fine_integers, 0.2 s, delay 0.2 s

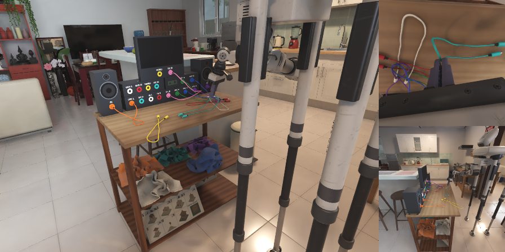R 597 -103 901, 28 9 -96, -28 96 1, 3. Base. Camera -313 671 1209, 77 -51 -39, -57 -82 -5
59666,-10285,90063,-4075,28172,712,300,0,0,0

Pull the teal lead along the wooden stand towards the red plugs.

59119,-15314,84427,-4128,28400,575,375,2,0,0
